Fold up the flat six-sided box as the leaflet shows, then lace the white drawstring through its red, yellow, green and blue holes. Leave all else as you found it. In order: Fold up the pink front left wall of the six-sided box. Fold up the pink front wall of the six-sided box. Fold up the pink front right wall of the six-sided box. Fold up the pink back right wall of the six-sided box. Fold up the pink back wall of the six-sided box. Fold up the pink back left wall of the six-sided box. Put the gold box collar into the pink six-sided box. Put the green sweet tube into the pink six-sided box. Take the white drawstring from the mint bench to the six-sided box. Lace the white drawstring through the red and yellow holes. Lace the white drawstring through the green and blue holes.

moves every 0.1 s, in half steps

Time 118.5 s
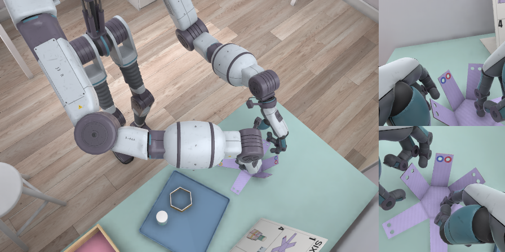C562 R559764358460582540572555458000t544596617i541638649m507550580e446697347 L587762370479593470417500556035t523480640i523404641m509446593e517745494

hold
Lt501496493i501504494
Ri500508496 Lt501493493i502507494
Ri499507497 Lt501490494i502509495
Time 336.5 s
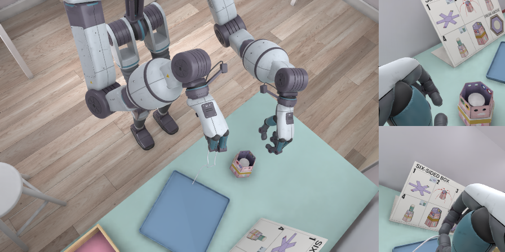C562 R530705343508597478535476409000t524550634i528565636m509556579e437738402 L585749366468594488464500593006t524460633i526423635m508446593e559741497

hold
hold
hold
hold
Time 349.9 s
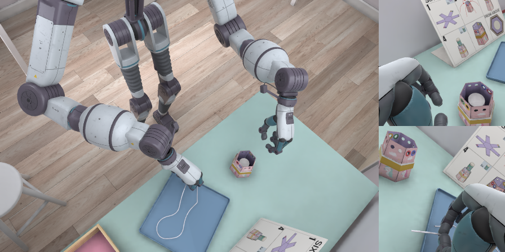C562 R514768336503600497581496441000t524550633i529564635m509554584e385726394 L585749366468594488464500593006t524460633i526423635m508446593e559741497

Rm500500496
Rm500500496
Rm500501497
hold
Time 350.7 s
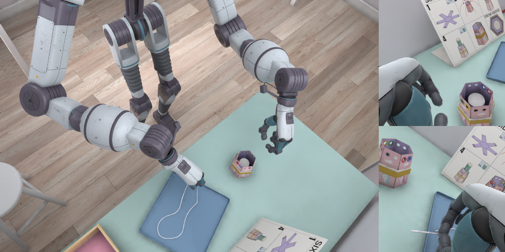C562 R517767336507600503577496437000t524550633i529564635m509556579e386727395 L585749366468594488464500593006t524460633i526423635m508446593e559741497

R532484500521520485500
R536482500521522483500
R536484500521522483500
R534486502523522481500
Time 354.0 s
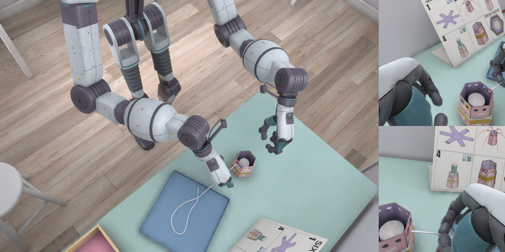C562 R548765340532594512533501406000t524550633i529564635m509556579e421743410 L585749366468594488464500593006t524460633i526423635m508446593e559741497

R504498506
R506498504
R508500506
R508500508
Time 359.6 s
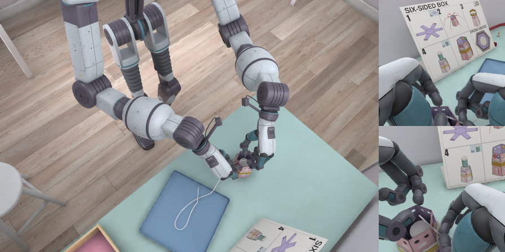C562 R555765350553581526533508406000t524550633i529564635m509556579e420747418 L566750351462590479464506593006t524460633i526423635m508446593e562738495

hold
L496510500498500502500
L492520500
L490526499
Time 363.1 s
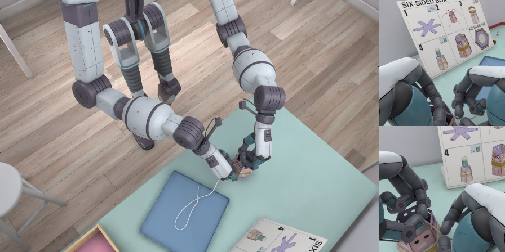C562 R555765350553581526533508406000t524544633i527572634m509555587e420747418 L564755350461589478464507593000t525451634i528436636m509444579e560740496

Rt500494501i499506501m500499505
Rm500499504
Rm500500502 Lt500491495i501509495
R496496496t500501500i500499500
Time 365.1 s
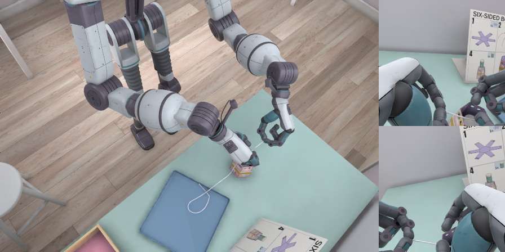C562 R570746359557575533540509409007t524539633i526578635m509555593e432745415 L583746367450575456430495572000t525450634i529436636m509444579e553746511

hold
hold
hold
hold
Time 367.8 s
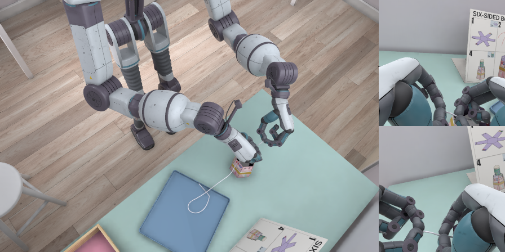C562 R576752363558575532540509409000t524550634i528565636m509555593e432745414 L583746367450575456430495572000t525450634i529436636m509444579e553746511

Rt501506496i501493496m500499496 Lt500499497i500499497m500501506
Lt500507499i499491499m500500507
Rm500500496 Lt500510500i499488500m500501506
Rm500500496 Lt500510501i498489501m500501509
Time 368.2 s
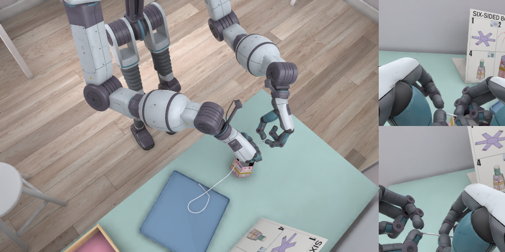C562 R576752363558575532540509409000t524550633i528564635m509554588e432745414 L583746367450575456430495572000t525456633i528428635m509445586e553746511

Rm500500496 Lt500505501i499495501m500500506
Rm500500496 Lt500501500m500500505
Rm500500496
Rm500500496 L506496504
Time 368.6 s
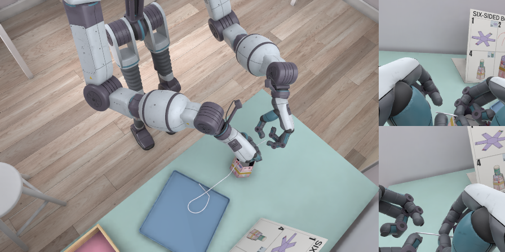C562 R576752363558575532540509409000t524550633i528564635m509554583e432745414 L583746367450575456430495572006t524460633i527423636m509445592e553746511

Rm500500496 L515488511
R496498498496500504500m500501497 L517484513500502498500
R487494491491500513500 L513492509500508494500
R481490483485498521500m500501499 L502502502501516490500
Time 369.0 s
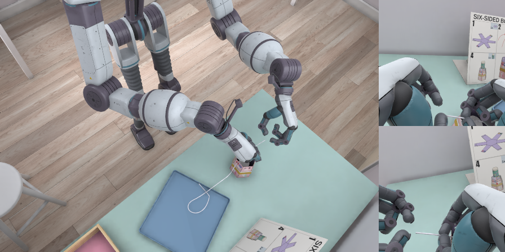C562 R574752362555578530539507408000t524550633i528564635m509555579e432745413 L586744369451576457432497573006t524460633i527423636m509446593e556745512

R475488479482498527500 L494512492503522486500
R473488480482500527500 L491518488503526482500
R471492478483500525500 L487522489501528482500
R469496478483500525500 L489520491501526482500
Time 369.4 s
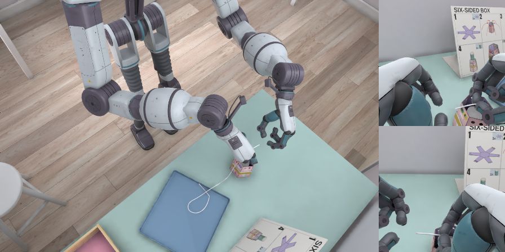C562 R568750357539590519539503408000t524550633i528564635m509556579e432741406 L584748368454583468447503585006t524460633i527423636m509446593e563742512

R469494478483500525500 L491516490501522486500
R473498482487500521500 L492510492502516492500
R479506485489498517500 L498504498
R485512489493498510500
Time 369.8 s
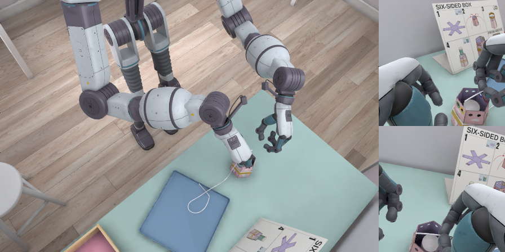C562 R561750353525596509539499408000t524550633i528564635m509556579e432738401 L583750366457586474457506590006t524460633i527423636m509446593e567740510

R492520494
R496520498500500502500 L500500500
hold
hold
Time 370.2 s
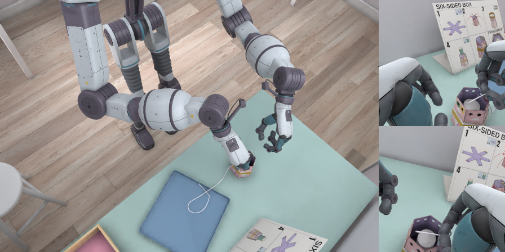C562 R560754352523597508539498408000t524550633i528564635m509556579e431738401 L583750367456586474457506590006t524460633i527423636m509446593e567740510

L500500500500500498500
hold
hold
hold
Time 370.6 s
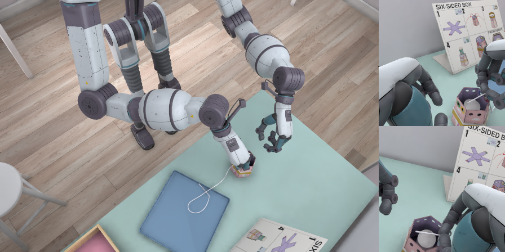C562 R560754352523597508539498408000t524550633i528564635m509556579e431738401 L583750367457586474457506590006t524460633i527423636m509446593e567740511

hold
hold
hold
hold
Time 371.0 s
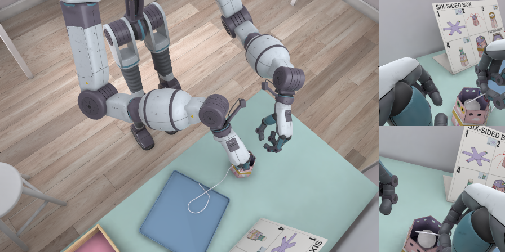C562 R560754352523597508539499408000t524550633i528564635m509556579e431738401 L583750367457586474457506590006t524460633i527423636m509446593e567740511

hold
hold
R502500502494500506500 L498504498497500510500
R504500502491500515500e517490485 L498510498493500518500
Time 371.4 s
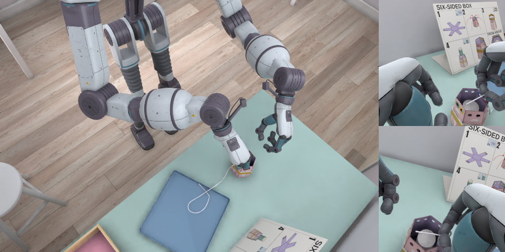C562 R560754352520598506539497408000t524550633i528564635m509556579e431738401 L582751366453584472457506590006t524460633i527423636m509446593e566740511

R504500502487500521500 L498514498489500525500
R504498502485500521500 L498514496488498527500
R504498504485500519500 L496514496489498525500
R504500502489500517500 L494512498491500521500
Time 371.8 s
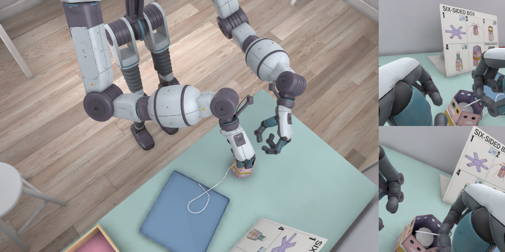C562 R560754352506600496540494409000t524550633i528564635m509556579e436736398 L581753366439572466456505589006t524460633i527423636m509446593e562742511

L498506498
L500504500498500504500
L500500500
hold
hold
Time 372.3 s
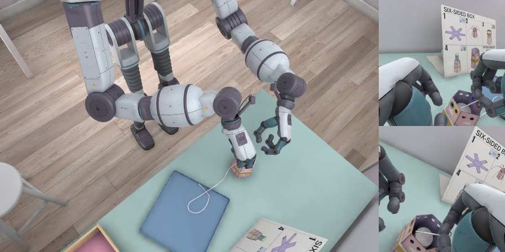C562 R560754352503600495540494409000t524550633i528564635m509556579e438735397 L581754365437569465456505589006t524460633i527423636m509446593e561743511

R502502502
R504504504
R506504506
R506504506
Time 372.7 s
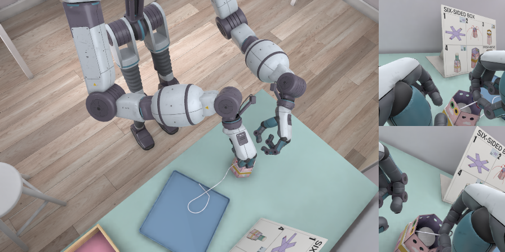C562 R561754352503600495540494409000t524550633i528564635m509556579e439735397 L581754365437569465456505589006t524460633i527423636m509446593e561743511

R506504506
R506504506
R506504504
R506504504
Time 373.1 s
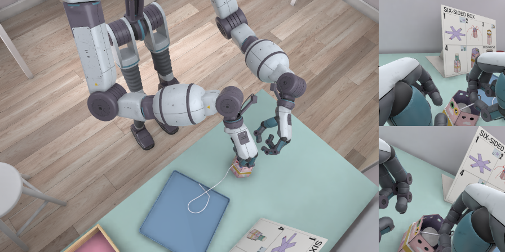C562 R563755354503600495540494409000t524550633i528564635m509556579e440736398 L581754365437569465456505589006t524460633i527423636m509446593e561743511

R506502504
R504500504
R502500502
hold
hold
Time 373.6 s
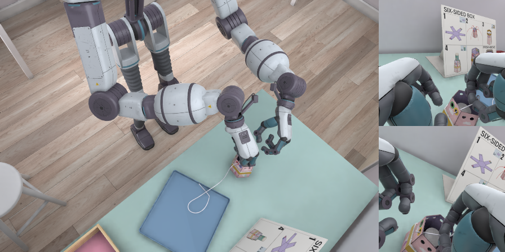C562 R564756354503600495540494409000t524550633i528564635m509556579e441736399 L581754365437569465456505589006t524460633i527423636m509446593e561743511

R502500500500496500500 L500502500498492506500i500501500
R504500500500492498500 L500504502499484514500
R506500502502484496500 L498508502499478520500
R508500504504476494500 L498506502497476522500t500499500
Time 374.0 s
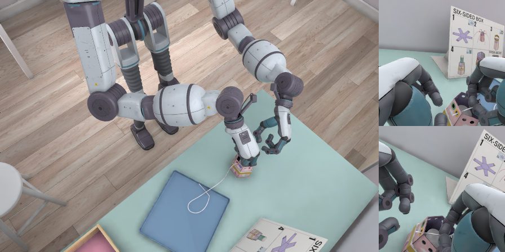C562 R565756354505600495546494411000t524550633i528564635m509556579e439735398 L581754365435563458447501585005t524460633i527423636m509446593e557745513

R510500505506472492500e471490482 L498508502497478520500
R510502505506474492500 L498506500499482516500
R508500502504480492500
R506502502502486494500
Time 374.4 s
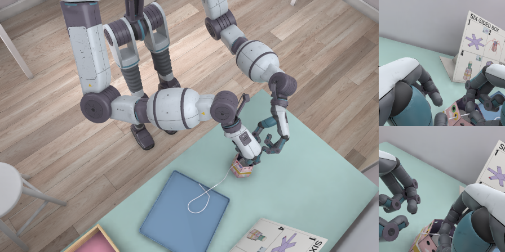C562 R567756356510599499561493421000t524550633i528564635m509556579e434734395 L581755365434555449437495577004t524459633i527424636m509446593e550748514

L500502500
hold
hold
hold
hold
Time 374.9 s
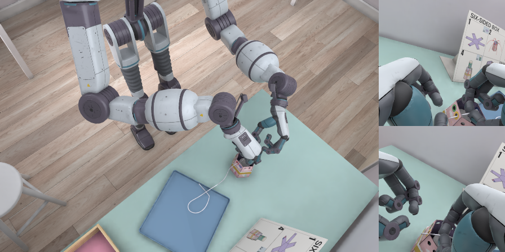C562 R567756356511599500563492423000t524550633i528564635m509556579e433734394 L581755365434555449437495577004t524459633i527424636m509446593e550748514

hold
L500498498
hold
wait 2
R502500500498498504500 L500500500494500508500
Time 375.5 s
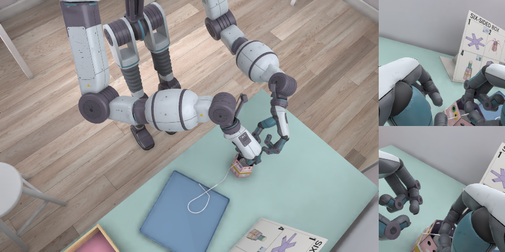C562 R567756356511599500563492422000t524550633i528564635m509556579e433734394 L581755365434555450437495577004t524459633i527424636m509446593e550748514

R502500500496498508500 L500500500491498515500
R504500500491496513500 L502502502489498519500e499502510
R504500502487494517500 L502500502487500521500e515498517
R504500502487492521500 L504500502487500519500
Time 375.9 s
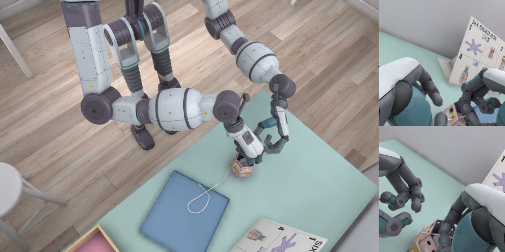C562 R567756355503600494566493425000t524550633i528564635m509556579e437732392 L580754365428542445437493578004t524459633i527424636m509446593e550748516

R504500502487494521500 L502500502489500515500
R504500500489496517500i501495497 L500498500494500508500
R502500500493496512500
Rt501505498i501496498 L500500500
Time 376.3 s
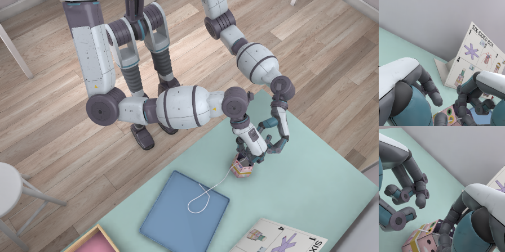C562 R568756355492599486569496428000t524550633i528564635m509556579e441729390 L581754365425535444438493578004t524459633i527424636m509446593e549748516

hold
hold
Ri501495498 L490514495502498500500
L479528491502498498500
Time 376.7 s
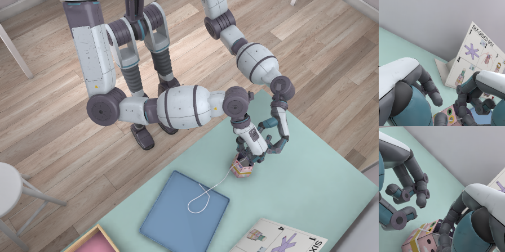C562 R568756355490598486570496428000t524550633i528564635m509556579e442729389 L580755365425535443437492578004t524459633i527424636m509446593e549748515

Ri501495497 L475534489502498496500
L479526489504498496500
Rt501506497 L483518489502498498500e500498502
L487512491e510496507
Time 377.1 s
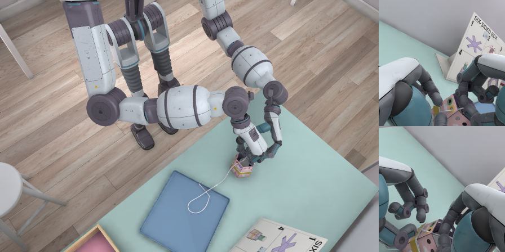C562 R568756355490598486570496428000t524550633i529564635m509556579e442729389 L575761362427537443436492577004t524459633i527424636m509446593e546749515

L490508493e514496507
Ri501494497 L490508493e514496505
L494502494
Rt501504498i500496498
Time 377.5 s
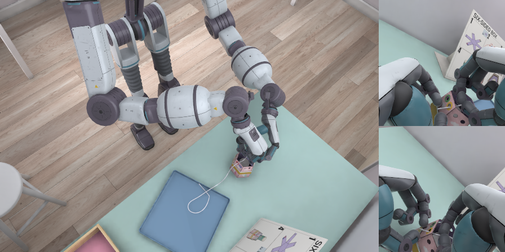C562 R568756355490598486570496428000t524550633i529564635m509556579e442729389 L574762361427537443436493577004t524459633i527424636m509446593e549748516

Rt500503498i499497498m500500501
Rm500500502
hold
Rt501504498 Lt500499500i500502500
Ri501496498 Lt500496500i501505500
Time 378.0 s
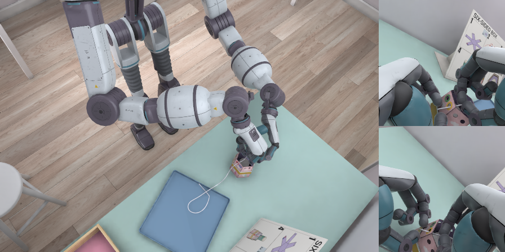C562 R568756355490598486570496428000t524549633i528564635m509556580e442729390 L573762361427537443436492577004t524459633i527424636m509446593e549748516

hold
Rm500500499 Lt500496500i501505500
Rt501505498 Lt500497500i500505500
Lt500497500i500505500
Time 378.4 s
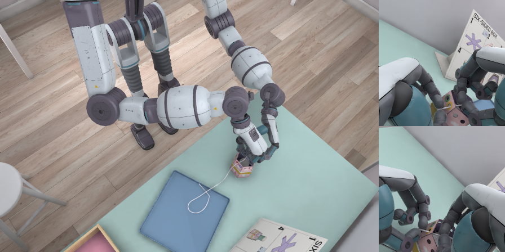C562 R568756355490598486570496428000t524549633i528564635m509556580e442729390 L573762361427537443436492577000t525455633i528430636m509446593e549748516

Rm500500499 Lt499497500i500505500
Lt500496500i501505499
Lt500496500i501505499
Lt500496500
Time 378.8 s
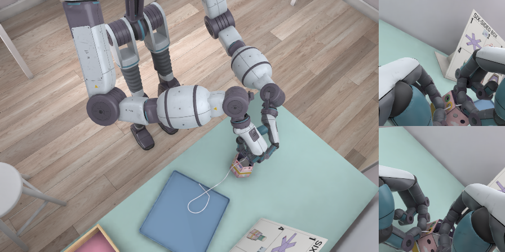C562 R568756355490598486570496428000t524549633i528564635m509556579e442729390 L573762361427537443436492577000t524452634i528435636m509446593e549748516

Ri501495498 Lt500495500
Lt500498498
Lt501494496i501507496m500500497
Rt501506497i500495497 Lt501491494i502510493m500501496
Lt501489494
Lm500500496
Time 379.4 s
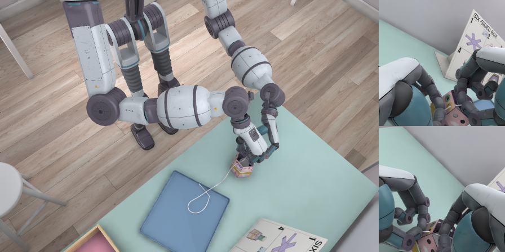C562 R568756355490598486570496428000t524549633i528564635m509556579e442729390 L573762361427537443436492577000t525451634i529436635m509446589e549748516

Lt501490495m500500496
Lm500500496
Li501510494m500500496
Lm500500496
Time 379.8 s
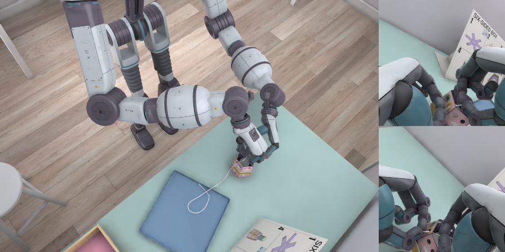C562 R568756355490598486570496428000t524549633i528564635m509556579e442729390 L573762361427537443436492577000t525451634i529436635m509446584e549748516

Rt501507497i501494497 Lm500500496
hold
Lm500499498
Lm500499498
R500498500t501503498i500498498m500500503 Lm500498498
